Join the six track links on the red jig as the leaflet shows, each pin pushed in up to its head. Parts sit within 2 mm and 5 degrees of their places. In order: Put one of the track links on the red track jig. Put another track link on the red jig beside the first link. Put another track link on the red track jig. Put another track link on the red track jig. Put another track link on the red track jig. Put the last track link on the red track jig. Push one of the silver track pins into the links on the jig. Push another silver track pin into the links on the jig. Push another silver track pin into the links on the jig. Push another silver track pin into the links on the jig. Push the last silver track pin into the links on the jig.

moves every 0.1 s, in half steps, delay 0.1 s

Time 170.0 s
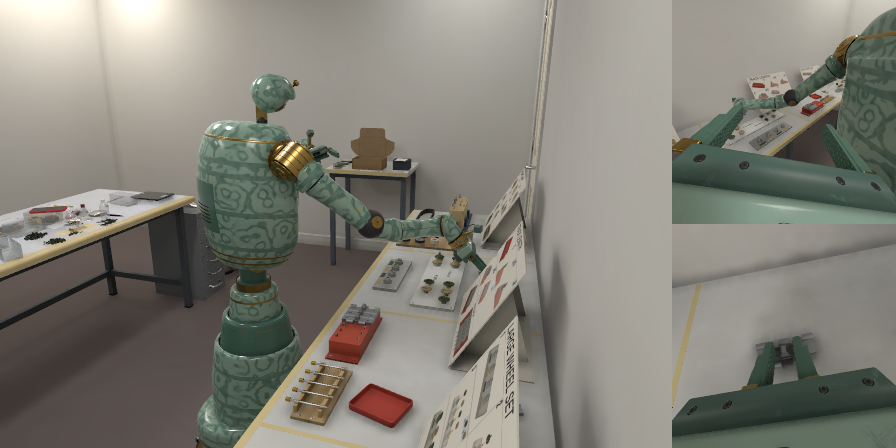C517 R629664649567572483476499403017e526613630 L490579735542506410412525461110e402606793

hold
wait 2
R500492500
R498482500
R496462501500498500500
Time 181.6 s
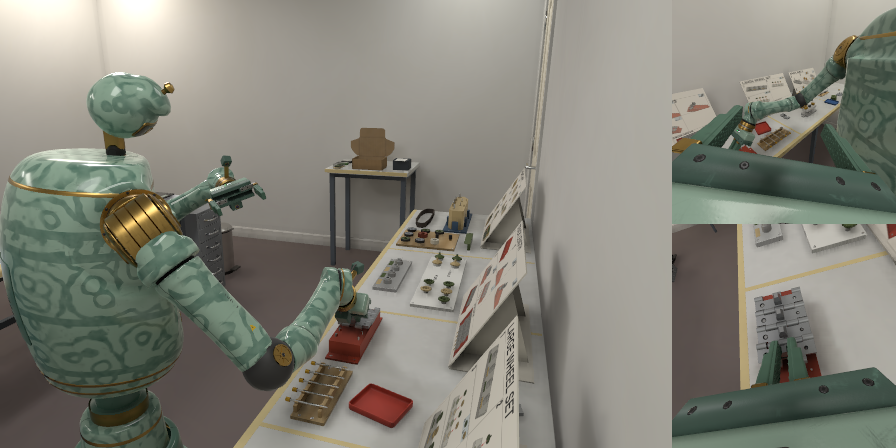C517 R508653544523573565594501466011e466621443 L438579562542506410412525461110e350606620

R498506500
hold
hold
R498498500
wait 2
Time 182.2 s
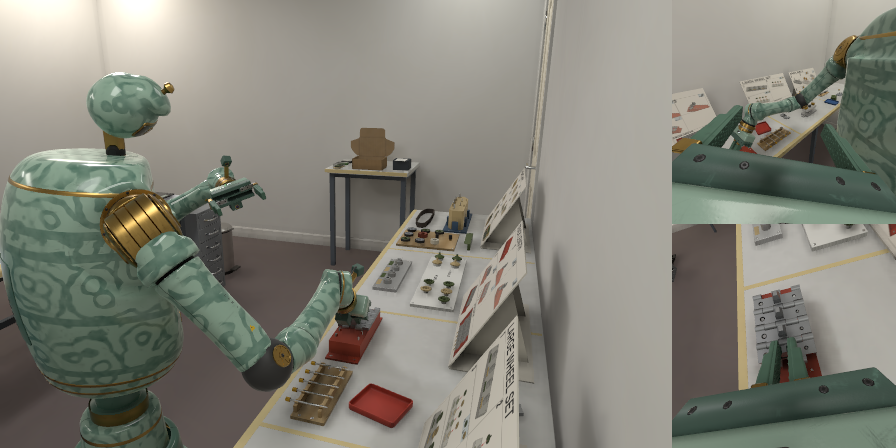C517 R508655544523573565594501466011e465621443 L438579562542506410412525461110e350606620

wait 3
R498500500500500500510
R498500500500500500508
hold
R500498498
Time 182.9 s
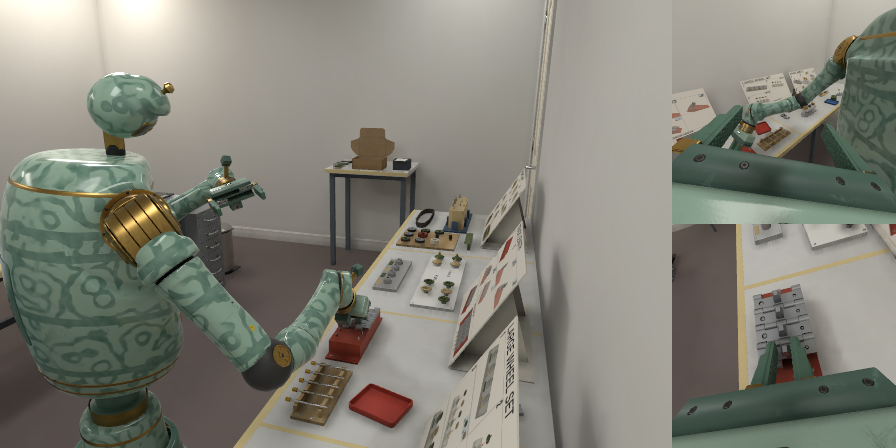C517 R508655544523573565594501466019e465621443 L438579562542506410412525461110e350606620

R500494498
R500486498
R500474498
R500462498
R506452489502508500500
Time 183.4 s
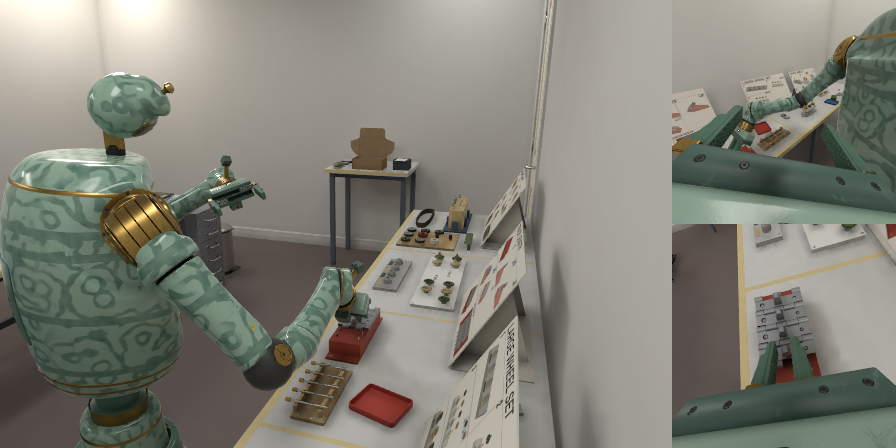C517 R508652544523573565594501466019e466621442 L438579562542506410412525461110e350606620

R515450477504522499500
R525458458505536497540e488508479
R535470440505550495540e474518478
R540482427505560495540e463526482
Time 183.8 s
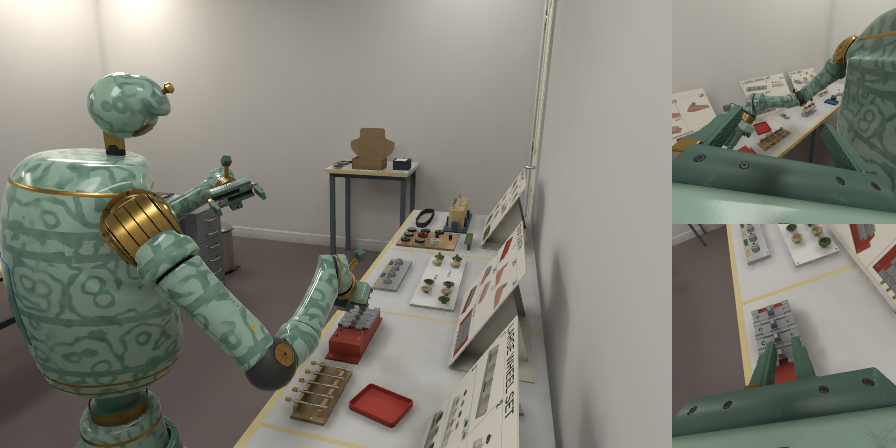C517 R511643539533571562588501453037e467620439 L438579562542506410412525461110e350606620

R539490422506566493540
R537498420504570493533
R534500417501570494500
R528502416499570496500
